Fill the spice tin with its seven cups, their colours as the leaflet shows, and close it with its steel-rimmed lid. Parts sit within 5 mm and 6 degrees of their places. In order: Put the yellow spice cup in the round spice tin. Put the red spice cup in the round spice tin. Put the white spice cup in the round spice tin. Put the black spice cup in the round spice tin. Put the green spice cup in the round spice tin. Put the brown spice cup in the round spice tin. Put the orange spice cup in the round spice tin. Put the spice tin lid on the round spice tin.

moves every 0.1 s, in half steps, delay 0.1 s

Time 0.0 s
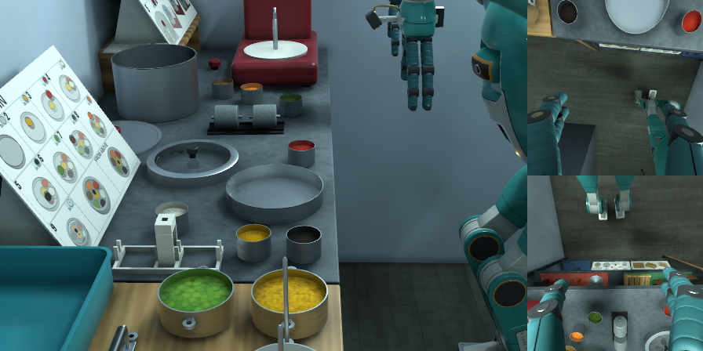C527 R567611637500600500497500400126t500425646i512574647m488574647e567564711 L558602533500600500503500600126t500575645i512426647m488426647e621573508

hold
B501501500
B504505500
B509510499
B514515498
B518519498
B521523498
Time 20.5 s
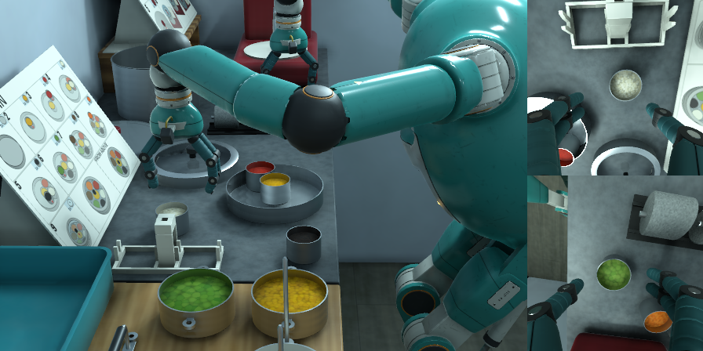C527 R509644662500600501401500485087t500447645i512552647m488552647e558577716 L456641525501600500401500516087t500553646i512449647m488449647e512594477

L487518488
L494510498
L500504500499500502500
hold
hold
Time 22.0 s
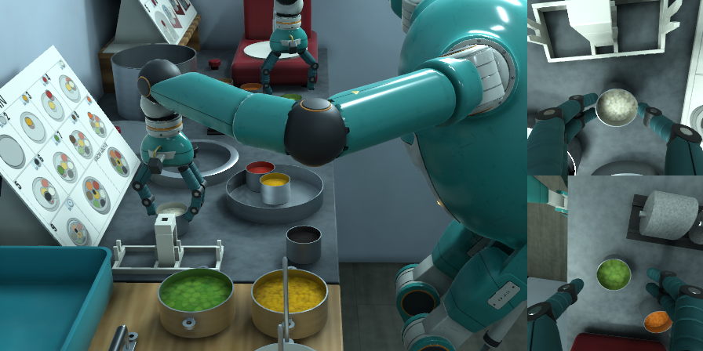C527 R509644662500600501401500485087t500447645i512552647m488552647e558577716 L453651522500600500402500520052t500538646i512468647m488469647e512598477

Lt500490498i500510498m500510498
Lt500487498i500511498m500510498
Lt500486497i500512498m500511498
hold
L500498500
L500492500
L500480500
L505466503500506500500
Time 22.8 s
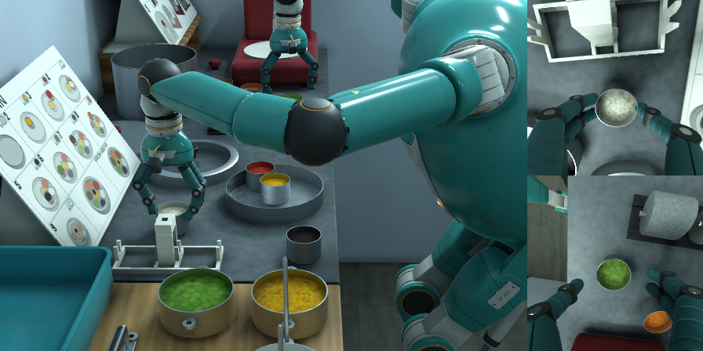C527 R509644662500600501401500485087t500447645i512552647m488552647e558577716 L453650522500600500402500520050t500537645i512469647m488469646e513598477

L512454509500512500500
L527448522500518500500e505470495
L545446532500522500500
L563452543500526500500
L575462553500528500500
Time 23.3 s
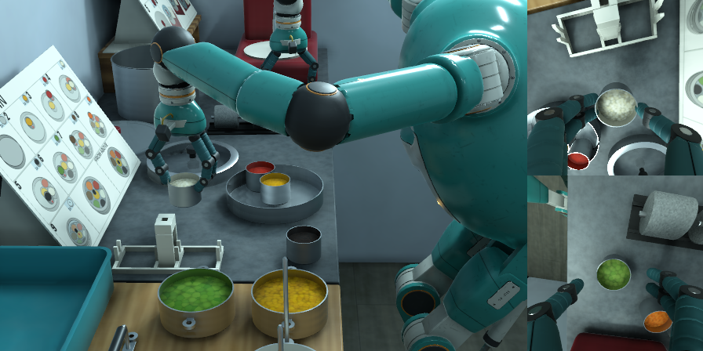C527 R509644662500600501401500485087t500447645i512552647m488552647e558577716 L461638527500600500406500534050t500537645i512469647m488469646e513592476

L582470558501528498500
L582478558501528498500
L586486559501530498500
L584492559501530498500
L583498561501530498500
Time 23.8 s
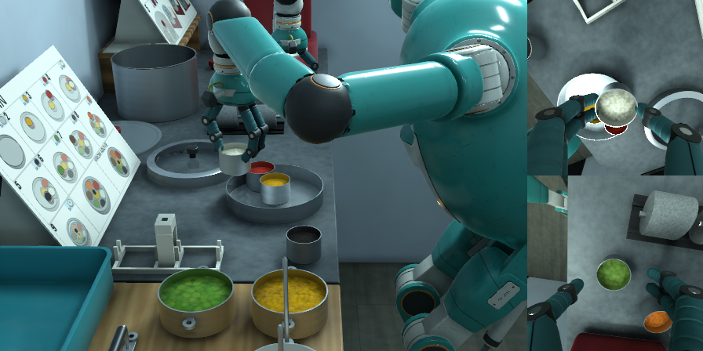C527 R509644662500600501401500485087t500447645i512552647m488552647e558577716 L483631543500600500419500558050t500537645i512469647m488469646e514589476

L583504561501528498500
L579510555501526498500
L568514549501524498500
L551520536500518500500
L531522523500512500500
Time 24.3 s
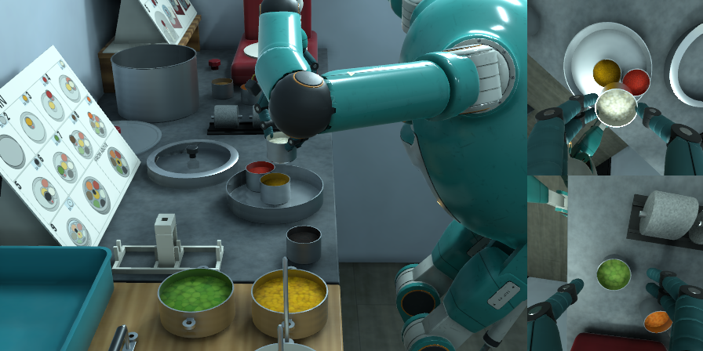C527 R509644662500600501401500485087t500447645i512552647m488552647e558577716 L504634557500600500436500576050t500537645i512469647m488469646e508591484

L514516510
L503510503501502498500
hold
hold
hold
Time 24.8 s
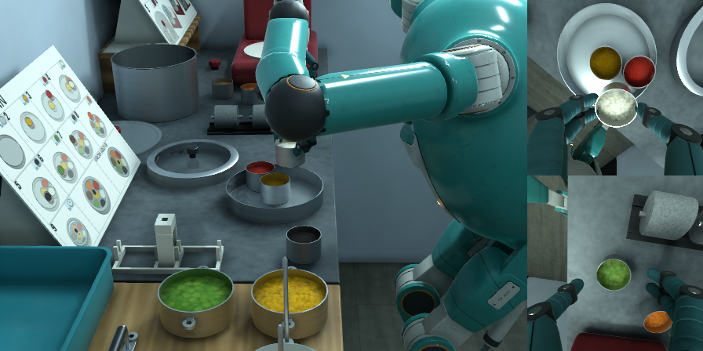C527 R509644662500600501401500485087t500447645i512552647m488552647e558577716 L507637559500600500438500579050t500537645i512469647m488469646e507593486

L500510500e501500496
L502522501e501506496
L502526501e501512496
L500528500e501514496
L500532500
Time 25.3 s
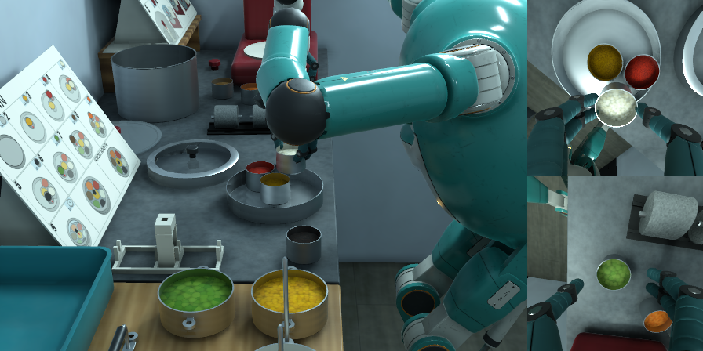C527 R509644662500600501401500485087t500447645i512552647m488552647e558577716 L507642559500600500438501579050t500537645i512469647m488469646e507594486

L500532500
L500528500
L500526500
L500522500
L500516500
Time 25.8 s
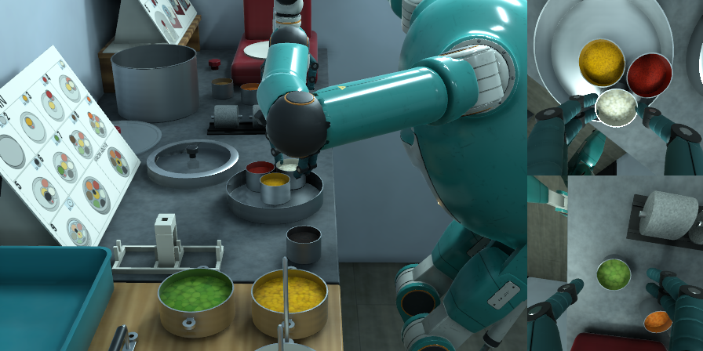C527 R509644662500600501401500485087t500447645i512552647m488552647e558577716 L507650559500600500438501579050t500537645i512469647m488469646e507599485

L500508500
L500508500
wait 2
Lt500490498i500509498m500508498
L500506500t500497500i500503500m500503500
L500504500t500501500i500499500m500499500
L500500500t500502500i500498500m500498500
L500492500t500503500i500497500m500497500
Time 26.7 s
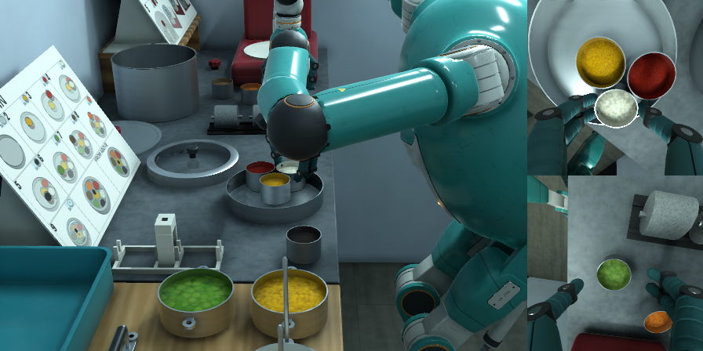C527 R509644662500600501401500485087t500447645i512552647m488552647e558577716 L507651559500600500438500579053t500538645i512468647m488468647e507600485

L501480498t500504500i500496500m500496500
L502470494500502500500t500511500i500486500m500486500
L502464486500506500500t500514500i500482500m500482500
L501464463500510500500t500510500
L503468439500516500500
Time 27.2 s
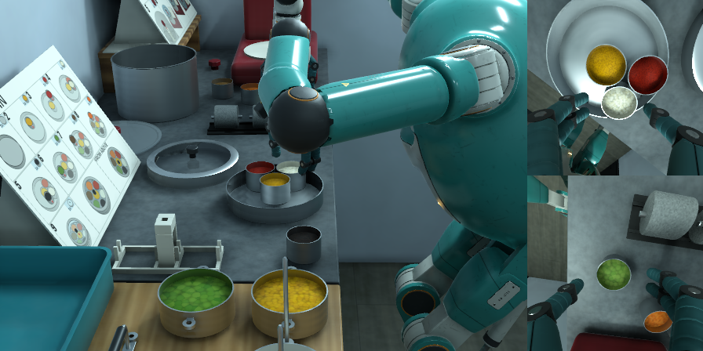C527 R509644662500600500401500485087t500447645i512552647m488552647e558577716 L507644557500600500441500581081t500551645i512453647m488453647e508596484

L505476419500520500500
L505484408500522500500
L504490404500522500500
L505494402500522500500e600462425
L505496402500522500500
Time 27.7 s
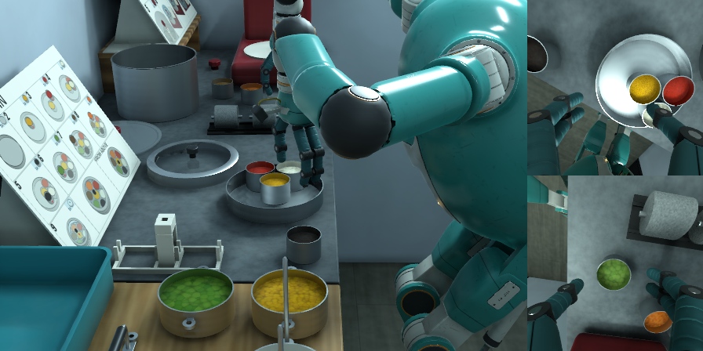C527 R509644662500600500401500485087t500447645i512552647m488552647e558577716 L508639534500600500457499590088t500553645i512448647m488448646e525590464

L505500402498522499500
L505506402498522499500
L504508404500522500500
L505512410500520500500
L505516423498518499500
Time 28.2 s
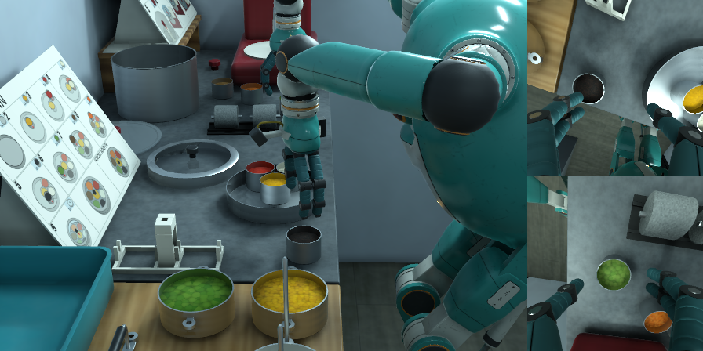C527 R509644662500600500401500485087t500447645i512552647m488552647e558577716 L509640508500600500476500597088t500553645i512448647m488448646e555577451

L504520445498514499500
L500522467500510500500
L500518484
L500510494
hold
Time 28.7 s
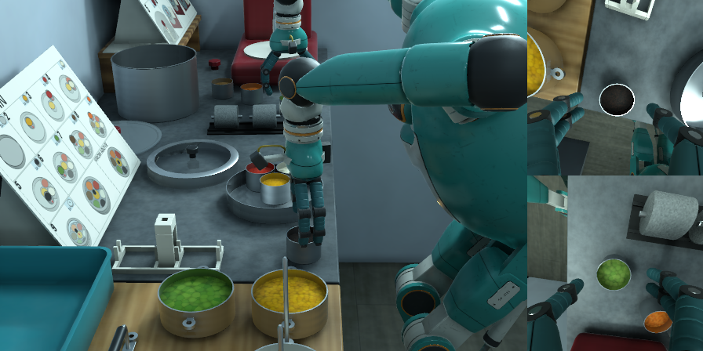C527 R509644662500600501401500485087t500447645i512552647m488552647e558577716 L510645497500600500485500599088t500553645i512448647m488448646e566570450

hold
hold
L501510502t500490500i500508500m500509500
L501520504t500486500i500512500m500512500
L501526504i500512500m500512500
L499526502t500494500i500512500m500512500
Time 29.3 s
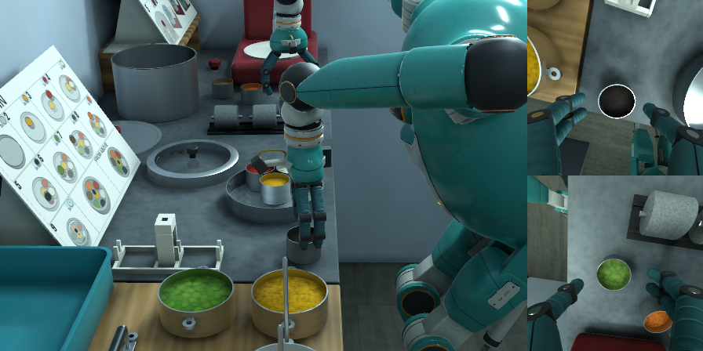C527 R509644662500600501401500485087t500447645i512552647m488552647e558577716 L510647497500600500485500599074t500545645i512454647m488455646e565571450

L500520500i500512500m500512500
L500512500t500495500i500511500m500511500
Lt500489500i500505500m500505500
Lt500499500i500501500m500501500
Lt500496499i500504499m500504499
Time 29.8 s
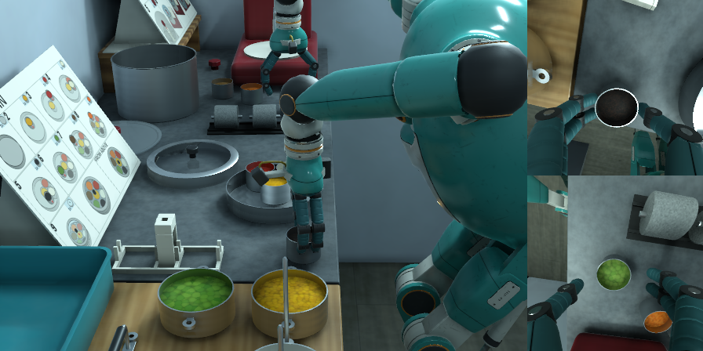C527 R509644662500600501401500485087t500447645i512552647m488552647e558577716 L510652498500600500485500599052t500537646i512468647m488469647e564572450

Lt500491498i500509498m500509498
Lt500487498i500511498m500511498
Lm500510498
Lt500486498i500511498m500511498
hold
L500492500
L499482502t500486497
L501468504500504500500
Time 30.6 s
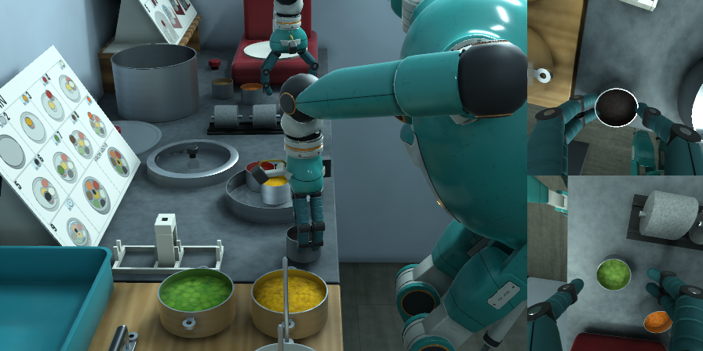C527 R509644662500600501401500485087t500447645i512552647m488552647e558577716 L510651498500600500485500599050t500537645i512469647m488470646e564572450

L501458511500510500500
L501448527500516500500
L502446548500520500500
L505454569500522500500
L505462584500524500500
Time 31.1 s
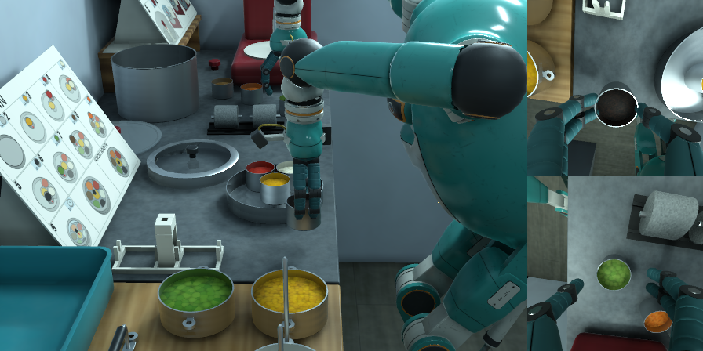C527 R509644662500600501401500485087t500447645i512552647m488552647e558577716 L511638505500600500498500600050t500536645i512469647m488470646e562572450

L506472590500526500500e399548522
L504482596501526498500e388544535
L506492599501526498500
L506500597500526500500
L506508588500524500500
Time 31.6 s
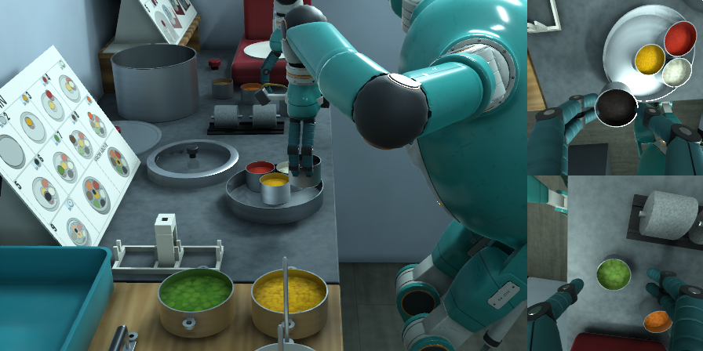C527 R509644662500600501401500485087t500447645i512552647m488552647e558577716 L512633531500600500522500597050t500536645i512469647m488470646e535584458

L507514578500522500500
L504522555500516500500
L502524533502510501500
L500518515
L501508504
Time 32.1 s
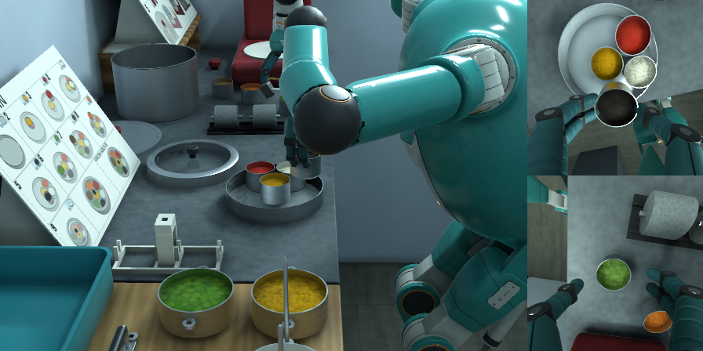C527 R509644662500600501401500485087t500447645i512552647m488552647e558577716 L513638546500600500537500593050t500536645i512469647m488470646e517592472

hold
hold
hold
L501504496500502500500
L502508494
L501516496
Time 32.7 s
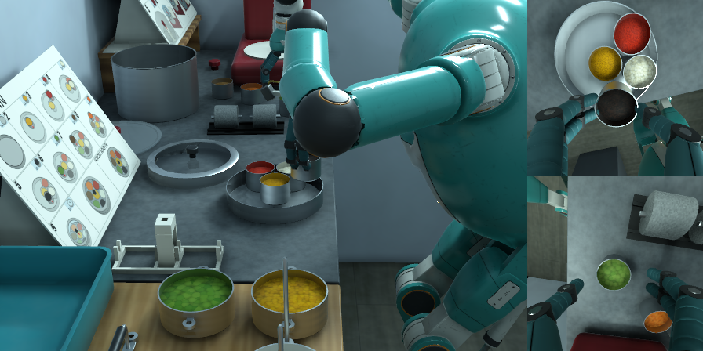C527 R509644662500600501401500485087t500447645i512552647m488552647e558577716 L513639546499600500538500593050t500536645i512469647m488470646e517593472

L501526498
L502532501e502508499
L502532501e502508499
L500528500e501516498
L500526500e500518500
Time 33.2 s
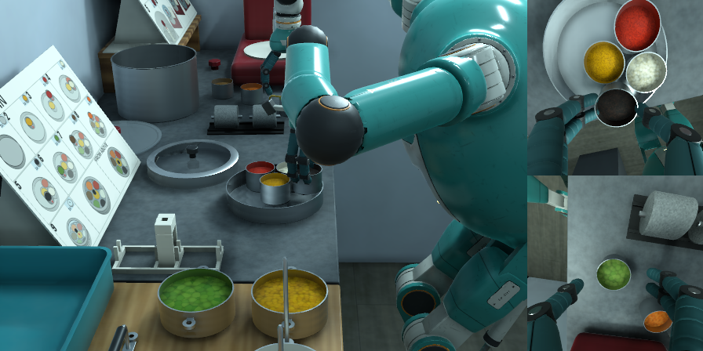C527 R509644662500600501401500485087t500447645i512552647m488552647e558577716 L514646546500600500538500593050t500536645i512469647m488470646e517596471

L500520500e500514500
L500514500e502506501
L500510500
L500506500
hold
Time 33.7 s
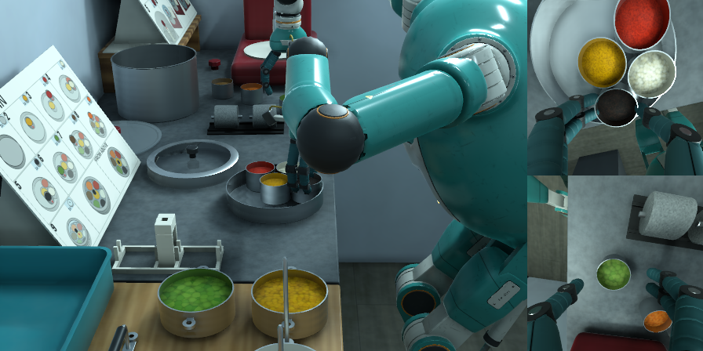C527 R509644662500600501401500485087t500447645i512552647m488552647e558576716 L514651546499600500538500593050t500536645i512469647m488470646e518599471

L500500500
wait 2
R500512500t500510500i500492500m500492500 Lt500493499i500506499m500506499
R502524501t500514500i500489500m500489500 L500500500t500499500i500501500m500501500
R502528501i500489500m500489500 L500498500t500501500i500498500m500498500
R500528500i500488500m500488500 L500494500t500502500i500497500m500497500
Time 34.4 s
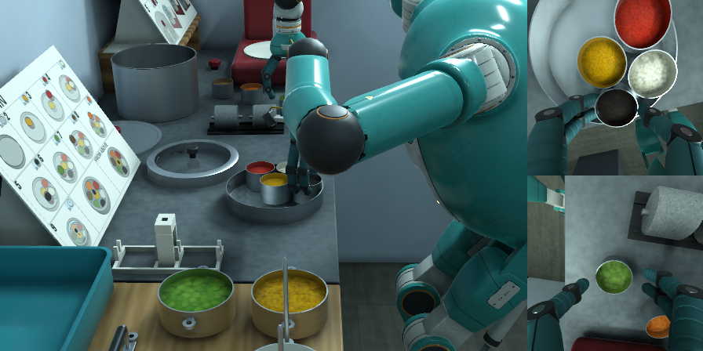C527 R509648662500600501401500485070t500457645i512544647m488544647e557577716 L514651546499600500538500593052t500538645i512468647m488469647e518599471

R500520500i500488500m500488500 L500488500t500503500i500496500m500496500
R500512500t500506500i500488500m500488500 L500478500t500508500i500491500m500490500
R500506500t500510500i500495500m500495500 L497468497t500515500i500483500m500483500
Rt500501500i500499500m500499500 L494458492t500512500i500484500m500484500
Rt500505499i500496499m500496499 L492450475
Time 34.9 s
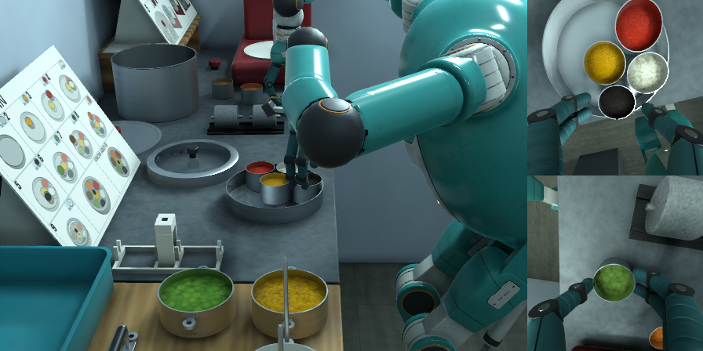C527 R509651662500600501401500485052t500463646i512532647m488532647e557579717 L513645545499600500538500593077t500549646i512455647m488455647e518596471

Rt500509498i500491498m500491498 L491444456
Rt500513498i500489498m500489498 L493446432
Ri500490498m500490498 L497456417
Rt500514498i500489498m500489498 L501468407
R500498500 L505476402499500498500
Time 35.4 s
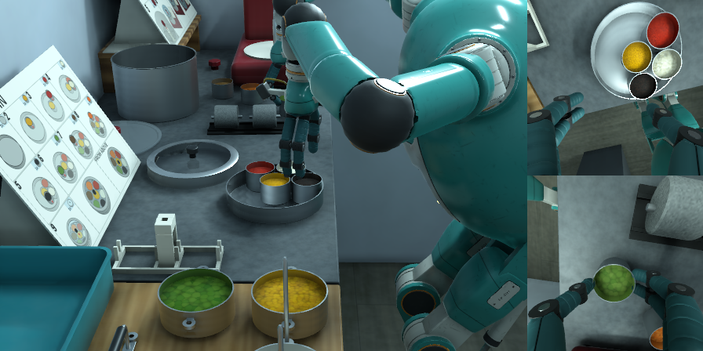C527 R509652662500600501401500485050t500463645i512531647m488531647e557579717 L512632529499600501538500593087t500553646i512448647m488449647e532586460

R500492500 L506484398
R500480500 L508490399
R501464498 L511496400e626434491
R500450492 L515502401e617442503
R499440481 L517510409e598456513
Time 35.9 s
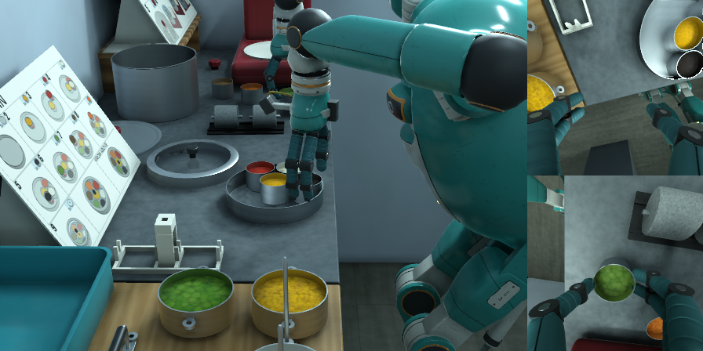C527 R509646661500600500401500485050t500463645i512531647m488531647e557578717 L514629502500600500538500593088t500553646i512448647m488448647e565570451

R498430467 L521516421e577466516
R498430446 L519520443
R497432425 L515520467
R496446410 L508518486
R495460406 L501510496
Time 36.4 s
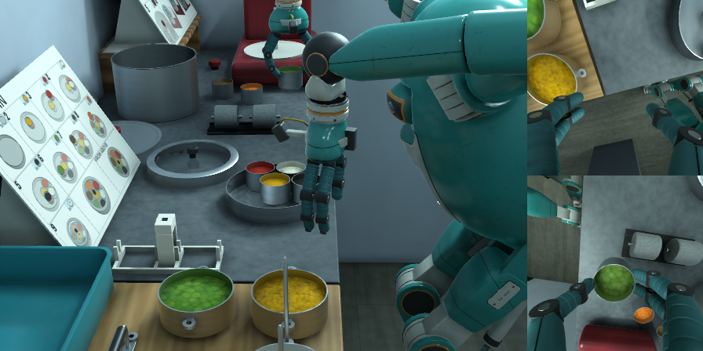C527 R508628647500600501401500485050t500463645i512531647m488531647e549573712 L518633486500600500538500593088t500553646i512448647m488448647e584561454

R495470400e423478437
R496478396e427474430 L500502500
R496486394
R496492394
R496496394
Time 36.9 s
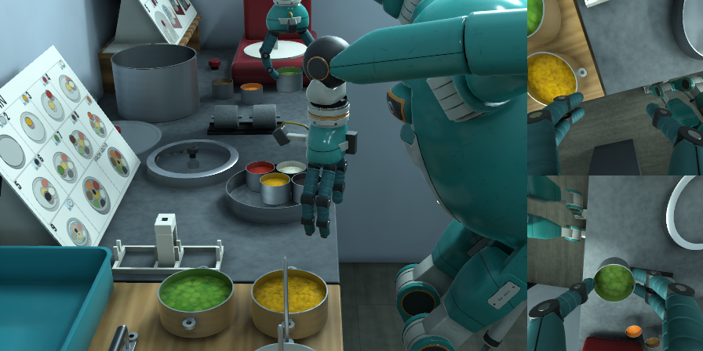C527 R507622619500600501401500485050t500463645i512531647m488531647e528568693 L518634486500600500538500593088t500553646i512448647m488448647e584561454

R496498396498500501500
R496504396e456490406
R496508396e463490404
R496510394
R495510398 L500500500
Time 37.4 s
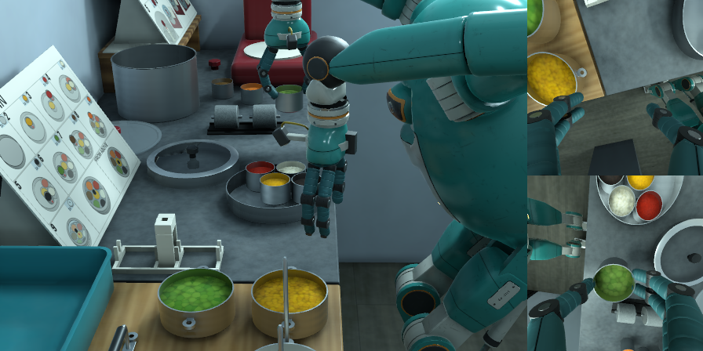C527 R506622591500600500401500485050t500463645i512531647m488531647e514565667 L518634486500600500538500593088t500553646i512448647m488448647e584561454

R496514396
R496516396
R495518398e495508400
R496520396e503508402
R498524396e508514397
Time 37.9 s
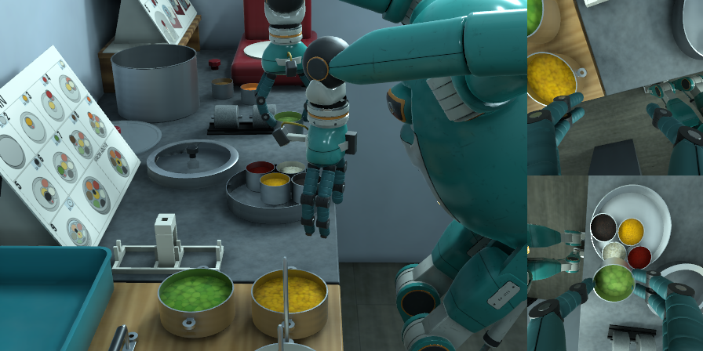C527 R504627562500600500401500485050t500463645i512531647m488531647e509567639 L518634486501600500538500593088t500553646i512448647m488448647e584561454

R497526400e512522404
R497528408e517524409
R496528418e521524421
R497526439e517522440
R498522460e513514464
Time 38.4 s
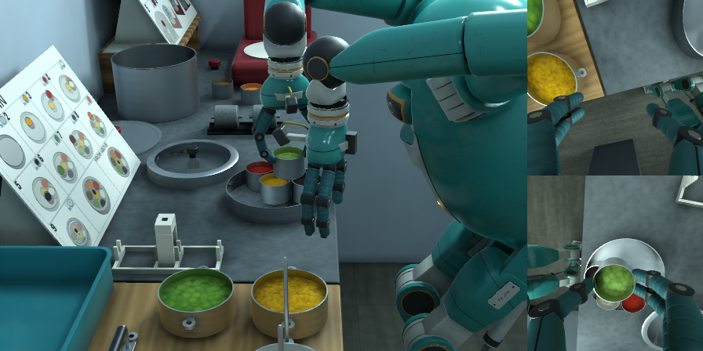C527 R503634537500600500401500485050t500463645i512531647m488531647e513573613 L518634486500600500538500593088t500553646i512448647m488448647e584561454

R498516483e504512485
R499508496e500506500
hold
hold
hold
